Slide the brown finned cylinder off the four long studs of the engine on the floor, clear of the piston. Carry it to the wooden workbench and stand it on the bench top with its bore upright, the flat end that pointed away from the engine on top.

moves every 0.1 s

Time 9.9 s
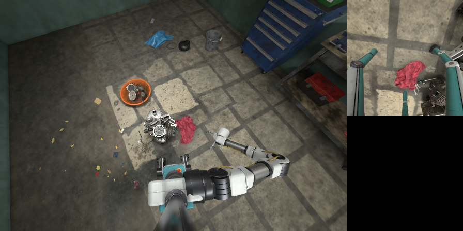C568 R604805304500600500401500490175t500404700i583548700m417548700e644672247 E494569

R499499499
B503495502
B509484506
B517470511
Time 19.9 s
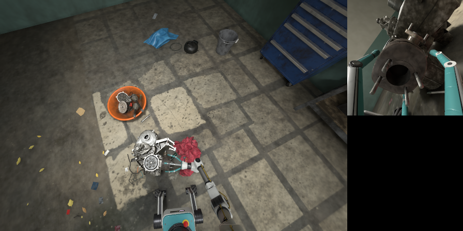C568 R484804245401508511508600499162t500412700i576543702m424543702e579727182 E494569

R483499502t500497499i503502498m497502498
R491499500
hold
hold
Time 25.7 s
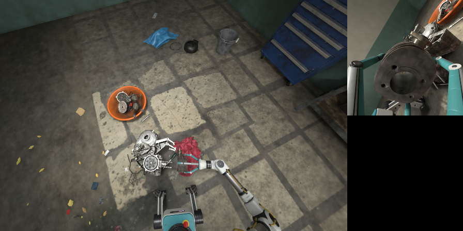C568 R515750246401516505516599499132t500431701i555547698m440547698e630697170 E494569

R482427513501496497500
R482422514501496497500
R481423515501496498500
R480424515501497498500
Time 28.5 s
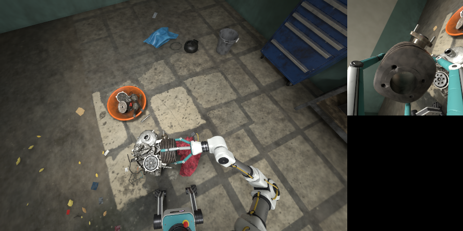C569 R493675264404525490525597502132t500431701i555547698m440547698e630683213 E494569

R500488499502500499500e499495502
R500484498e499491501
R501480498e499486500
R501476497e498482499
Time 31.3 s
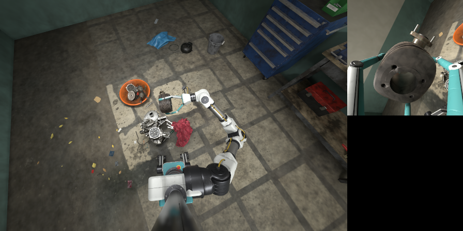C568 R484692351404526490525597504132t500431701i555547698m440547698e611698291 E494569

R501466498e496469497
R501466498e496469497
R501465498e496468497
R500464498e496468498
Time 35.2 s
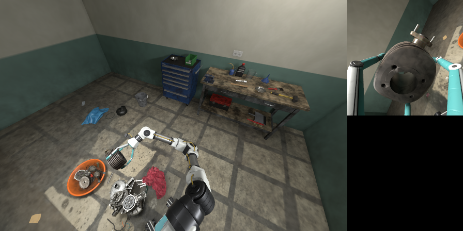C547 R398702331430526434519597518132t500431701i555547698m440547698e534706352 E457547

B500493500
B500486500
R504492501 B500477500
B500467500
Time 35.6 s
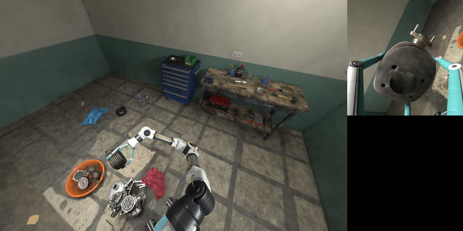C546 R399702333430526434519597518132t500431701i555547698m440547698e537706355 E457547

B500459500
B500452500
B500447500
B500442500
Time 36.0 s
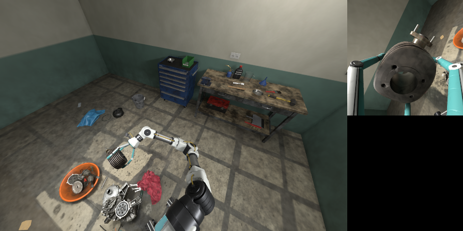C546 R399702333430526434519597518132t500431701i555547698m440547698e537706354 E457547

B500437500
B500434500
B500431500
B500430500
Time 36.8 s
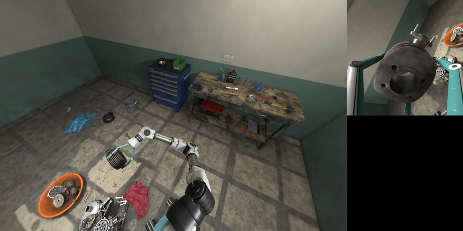C547 R398702332430526433518597518132t500431701i555547698m440547698e534706352 E457547

B500442500
B500447500
B500454500
B500461500
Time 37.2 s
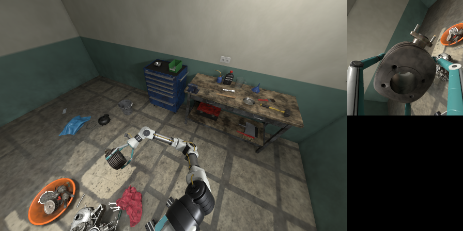C547 R397702331430526433518597518132t500431701i555547698m440547698e533706351 E457547

B500469500
B500477500
B500486500
hold
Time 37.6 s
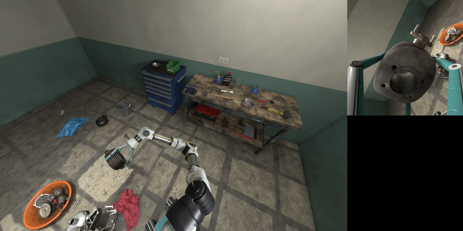C547 R396702330430526433518597518132t500431701i555547698m440547698e531706350 E457547

B502498498
B506497495
B511495492
B515492490
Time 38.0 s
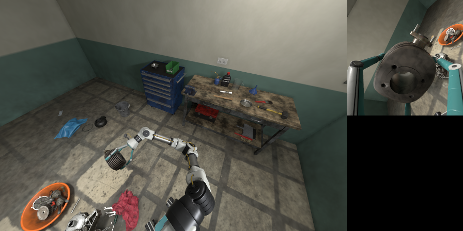C547 R397702331430526433519597518132t500431701i555547698m440547698e534706353 E457547

B519489487
B523487483
B526486480
B530484477
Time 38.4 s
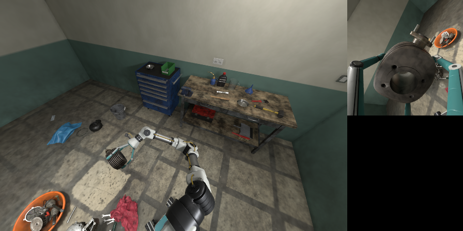C547 R398702332430526434519597518132t500431701i555547698m440547698e535706353 E457547

B534482475
B538480472
B541478469
B544476467
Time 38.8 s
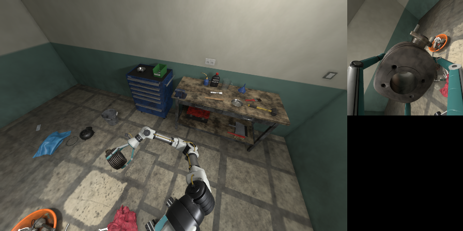C547 R398702332430526434519597518132t500431701i555547698m440547698e535706353 E457547

B547474465
B550472463
B553470460
B556469458
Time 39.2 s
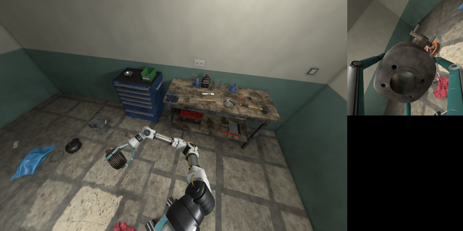C547 R399702332430526434519597518132t500431701i555547698m440547698e536706354 E457547

B558467456
B560466455
B562465454
B563465453
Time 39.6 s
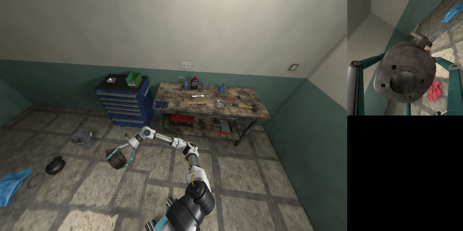C547 R399702332430526433519597518132t500431701i555547698m440547698e537706356 E457547

B565463451
B566462450
B567462450
B567462449
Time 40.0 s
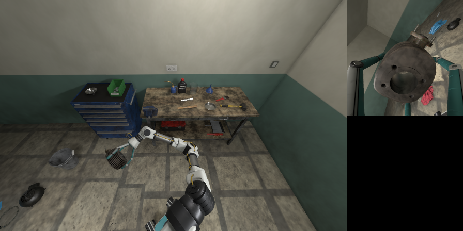C547 R399702332430526433519597518132t500431701i555547698m440547698e536706353 E457547

B568461449
B568461449
B568461449
B568461448
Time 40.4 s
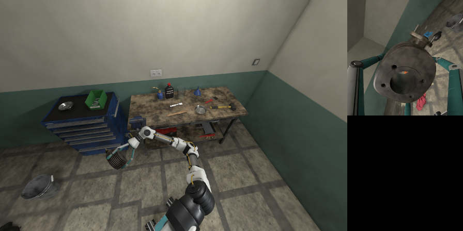C547 R399702332430526433519597518132t500431701i555547698m440547698e536706353 E457547

B567461449
B566462450
B565463451
B564464451
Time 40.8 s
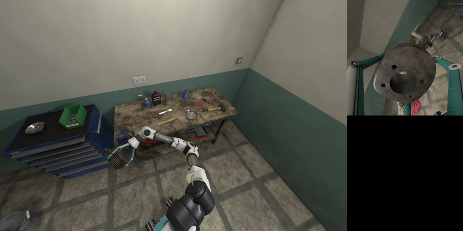C547 R398702332430526433519597518132t500431701i555547698m440547698e535706353 E457547

B563464453
B561465454
B559467456
B557468457
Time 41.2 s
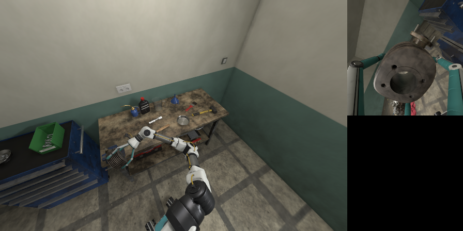C547 R398702332430526433519597518132t500431701i555547698m440547698e536706355 E457547

B555469459
B552471461
B549473463
B546475466
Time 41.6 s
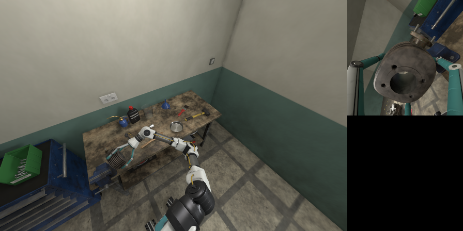C547 R398702331430526433519597518132t500431701i555547698m440547698e536706354 E457547

B543477468
B539478470
B536480473
B532482476
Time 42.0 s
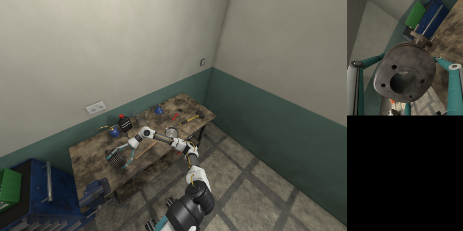C547 R398702331430526433519597518132t500431701i555547698m440547698e534706352 E457547

B529485479
B525487481
B521489484
B517491487
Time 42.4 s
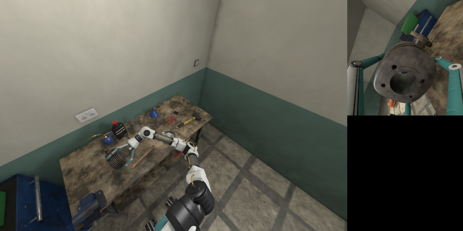C547 R398702331430526433519597518132t500431701i555547698m440547698e534706352 E457547

B513493491
B509495494
hold
hold
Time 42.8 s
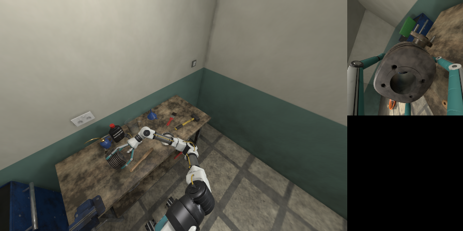C547 R397702331430526433519597518132t500431701i555547698m440547698e534706351 E457547

hold
hold
hold
hold
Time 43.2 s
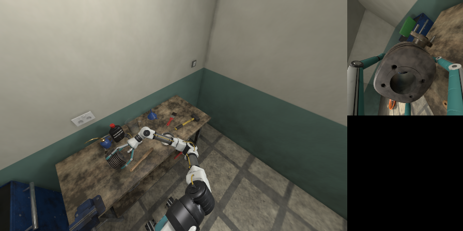C547 R397702331430526433519597518132t500431701i555547698m440547698e534706352 E457547

hold
hold
hold
R501496499
R499500500502500499500
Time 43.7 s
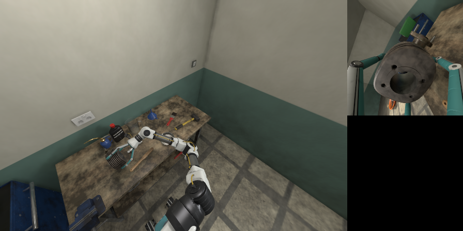C547 R398702331430526433519597518132t500431701i555547698m440547698e534706352 E457547

R496507502
R492513504503500498500
R489521506504500497500
R487527508504500497500
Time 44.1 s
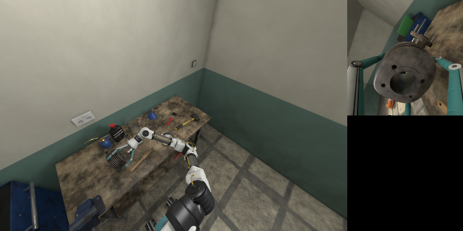C547 R396707333430527434520596519132t500431701i555547698m440547698e531707352 E457547

R485530508504500496500
R484532509504501496500
R484532509505501497500
R485532509505501497500
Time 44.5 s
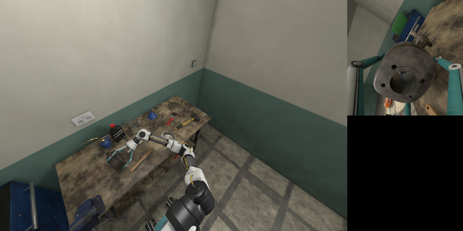C547 R390721336431532435524595522132t500431701i555547698m440547698e526709350 E457547

R487528508505500497500
R489522507504500497500
R492514505
R495507502503500498500
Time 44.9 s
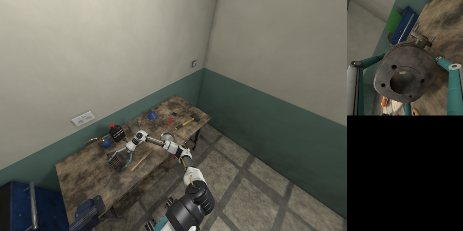C547 R386731339433536436526593525132t500431701i555547698m440547698e520711348 E457547

R498500501
hold
hold
hold
R502494498
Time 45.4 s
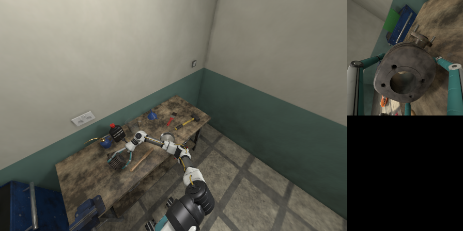C547 R385735340433538436527593526132t500431701i555547698m440547698e518710348 E457547

R501498498503501499500
R501505497504501497500
R500511497505501496500
R499514496506500494500
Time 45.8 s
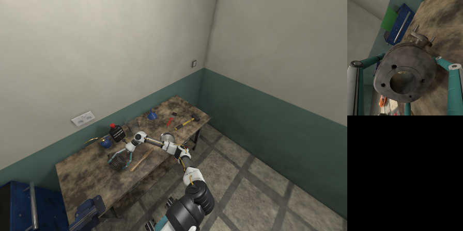C547 R384738340433541437530591528132t500431701i555547698m440547698e518711348 E457547

R498514496508500493500
R496511494510500491500
R495507493512500489500
R494501491514500487500
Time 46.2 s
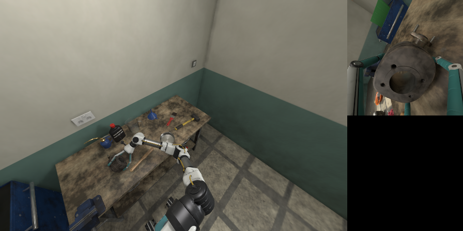C547 R383745339437551441537586535132t500429701i555545699m440545698e515709348 E457547

R494502491514500486500
R493501490514500485500
R493501490514500485500t500526502i459468496m544468497
R492500490514500485500
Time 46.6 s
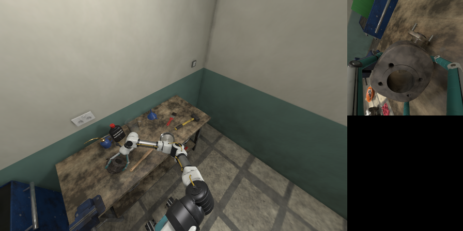C547 R380746337447568450550573547131t500425701i555541699m441541699e508704351 E457547

R492500490514500486500t500528502i460470496m543470497
R492505489514500486500
R492505490514500486500e471483497
R492505490514501486500e470482496
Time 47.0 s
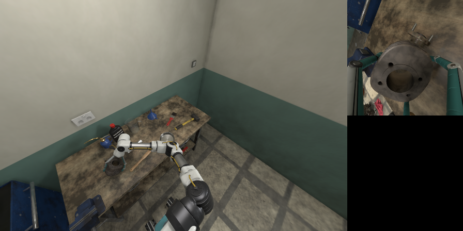C547 R378747335459583462560556557131t500425701i555540699m441541699e498698351 E457547

R493505491513501486500e470483494
R493504491513501487500t500527502m542471497e470484492
R494504492512500488500e469486489
R493503492512500488500i459473496m541472497e469486487
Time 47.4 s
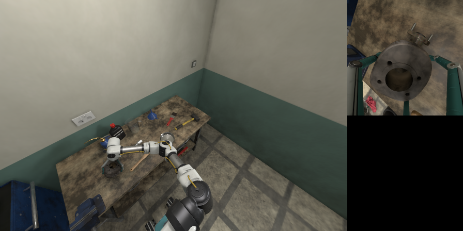C546 R376750334474594476568535564131t500423701i556539699m441540699e487691349 E457547

R493503492512500488500e468485485
R493502492512500488500
R494501492512500489500
R495501493511500490500
